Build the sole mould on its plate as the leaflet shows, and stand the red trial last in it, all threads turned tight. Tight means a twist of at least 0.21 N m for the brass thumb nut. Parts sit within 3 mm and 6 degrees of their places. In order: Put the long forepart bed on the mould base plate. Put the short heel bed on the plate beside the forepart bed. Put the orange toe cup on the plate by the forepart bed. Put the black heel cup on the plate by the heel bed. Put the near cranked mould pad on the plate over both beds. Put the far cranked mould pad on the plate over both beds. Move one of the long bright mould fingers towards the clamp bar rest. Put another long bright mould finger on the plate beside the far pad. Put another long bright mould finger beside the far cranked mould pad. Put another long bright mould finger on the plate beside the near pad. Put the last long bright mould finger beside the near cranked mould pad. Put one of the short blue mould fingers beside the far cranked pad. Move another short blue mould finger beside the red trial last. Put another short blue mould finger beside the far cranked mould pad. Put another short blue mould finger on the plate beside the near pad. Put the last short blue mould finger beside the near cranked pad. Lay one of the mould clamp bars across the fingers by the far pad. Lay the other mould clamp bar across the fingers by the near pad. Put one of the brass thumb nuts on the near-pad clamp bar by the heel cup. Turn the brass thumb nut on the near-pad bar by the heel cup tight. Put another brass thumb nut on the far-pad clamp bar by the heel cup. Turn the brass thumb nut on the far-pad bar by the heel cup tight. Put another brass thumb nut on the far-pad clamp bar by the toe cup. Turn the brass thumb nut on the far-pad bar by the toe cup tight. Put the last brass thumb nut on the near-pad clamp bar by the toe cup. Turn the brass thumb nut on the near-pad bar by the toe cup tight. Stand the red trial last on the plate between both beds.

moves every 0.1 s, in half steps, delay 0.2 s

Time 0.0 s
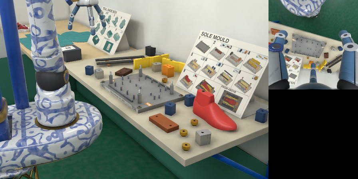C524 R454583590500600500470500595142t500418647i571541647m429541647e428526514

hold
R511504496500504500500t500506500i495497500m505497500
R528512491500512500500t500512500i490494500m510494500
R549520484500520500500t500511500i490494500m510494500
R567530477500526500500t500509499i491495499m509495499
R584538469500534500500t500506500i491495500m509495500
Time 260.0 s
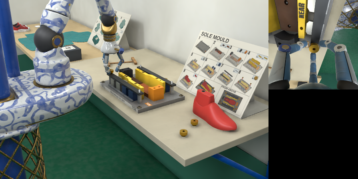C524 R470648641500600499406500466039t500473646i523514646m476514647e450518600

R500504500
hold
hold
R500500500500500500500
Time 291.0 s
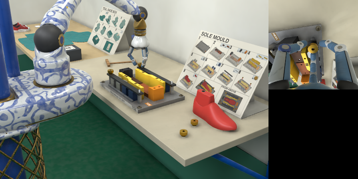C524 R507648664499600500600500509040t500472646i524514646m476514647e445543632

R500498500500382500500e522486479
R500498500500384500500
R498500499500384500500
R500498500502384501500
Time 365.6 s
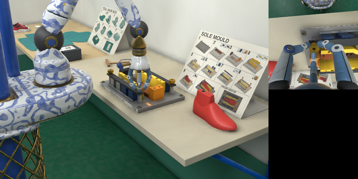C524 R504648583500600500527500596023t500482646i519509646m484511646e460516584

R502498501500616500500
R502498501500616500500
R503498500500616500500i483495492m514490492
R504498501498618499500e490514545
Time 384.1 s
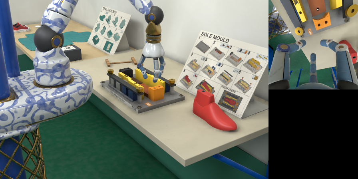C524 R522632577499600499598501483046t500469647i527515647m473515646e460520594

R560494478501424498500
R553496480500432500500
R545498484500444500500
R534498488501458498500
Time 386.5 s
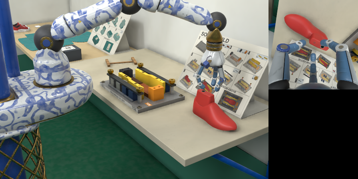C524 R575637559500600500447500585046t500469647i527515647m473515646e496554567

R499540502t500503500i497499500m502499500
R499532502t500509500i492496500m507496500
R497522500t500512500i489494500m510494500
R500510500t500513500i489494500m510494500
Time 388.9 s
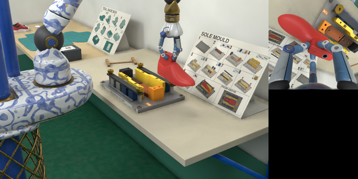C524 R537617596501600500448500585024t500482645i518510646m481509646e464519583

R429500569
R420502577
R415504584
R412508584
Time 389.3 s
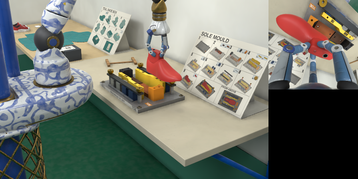C524 R522617610501600501448500586024t500483645i519510646m482510646e455514586

R421516576
R433522564t500518490i469487479
R453528545
R473528525
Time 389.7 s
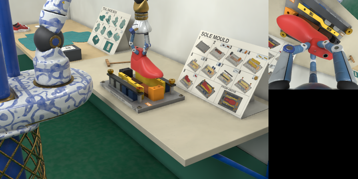C524 R505621627501600500448500585024t500483645i519510646m482510646e448513590

R489518511
hold
Rt500517491i468487479m529489482
hold
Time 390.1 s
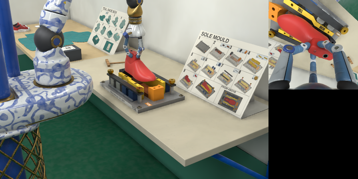C524 R501626631501600501448500585024t500483645i519510646m482510646e448514592

R501498498499502502500
R502510497498504503500
R505524494496504505500
R505528496
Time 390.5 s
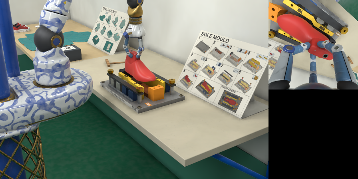C524 R501627630499600500449500586024t500483645i519510646m482510646e449514593

R501524498
R498522499500500500500
R498524499e508512516
R500524500
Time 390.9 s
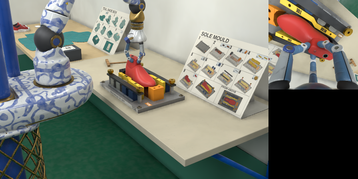C524 R502633630498600499450500587024t500483645i519510646m482510646e453517596

R500520500t500516491i468488479m530489481
R501510498
hold
R498498499
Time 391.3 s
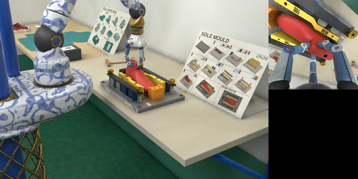C524 R502638630498600499450500587024t500483645i519510646m482510646e455519598

hold
R500500500t500512495i476489486m522490488
Rt500504499i491497497m509497497
Rt500499500i500501500m500501500
Rt500499499i501501500m499501500
R500500500t500498500i501501500m499501500
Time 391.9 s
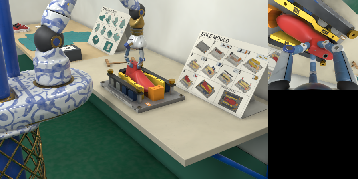C524 R502638630498600499450500587025t500482646i520510647m481510646e454519598

Rt500498500i501501500m499501500
Rt500494500i504503499m496503500
Rt500493500i505504499m494504500
Rt500493501i503503500m495503500
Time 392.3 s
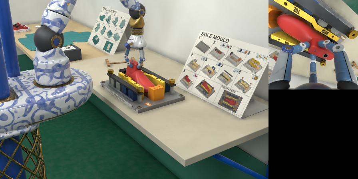C524 R502638630498600499450500587032t500479646i522512647m479512646e454519598

Rm498501500
hold
hold
R500480500t500499500
R500458497
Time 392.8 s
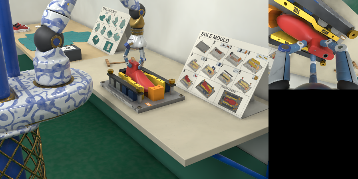C524 R502638630498600499450500587042t500472646i525515647m474514646e454519598

R499436494
R501420488
R501410476
R501410460
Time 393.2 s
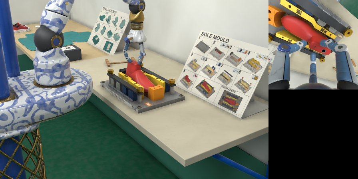C524 R502627629498600499450500587043t500471646i525515647m474514646e449514592

R502432446
R504458440
R504480442
R503496447
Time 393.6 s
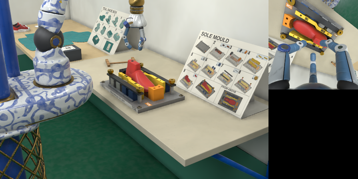C524 R502611619498600499450500587043t500471646i525515647m474514646e441508582

R502504438
R503508431
R503516444
R501520463
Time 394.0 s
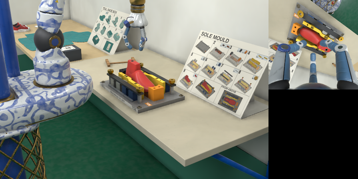C524 R503610606498600499450500587043t500471646i525515647m474514646e439507577

R501514483
hold
hold
hold
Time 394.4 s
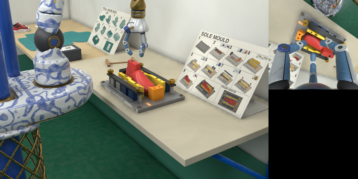C524 R503613599498600499450500587043t500471646i525515647m474514646e440507577

hold
hold
hold
hold
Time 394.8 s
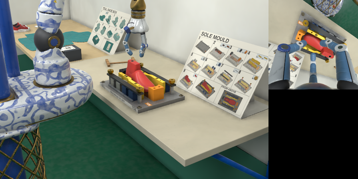C524 R503613599498600499450500587043t500471646i525515647m474514646e440507577

hold
hold
hold
hold
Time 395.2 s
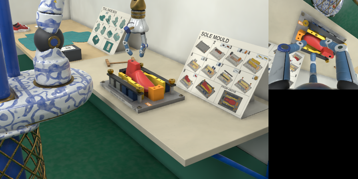C524 R503613599498600499450500587043t500471646i525515647m474514646e440507577

done
